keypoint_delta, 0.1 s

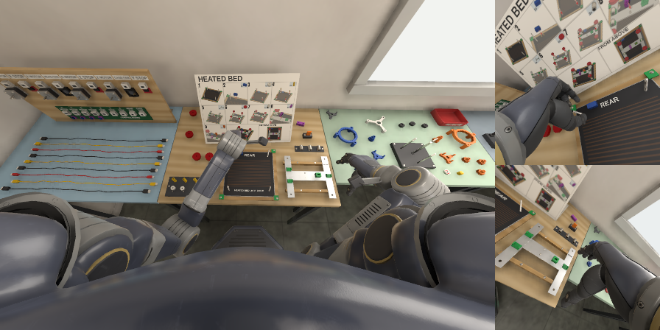R 340 534 227, 0 100 0, 0 0 100, 96, tips 15 -12 123, 21 106 124, 4 106 125, -13 107 122, -28 104 102. L -45 606 387, 0 100 2, 12 2 -99, 16, tips 14 -25 124, 15 -69 125, 7 -44 74, -10 -41 66, -21 -39 60. Base. Head 0 63. Camera 685, 0 89 45, 100 0 0

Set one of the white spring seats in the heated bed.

R500500499 L479481464503499493495500501t500501500i500500500m500500500r500500500l500500500 E500500
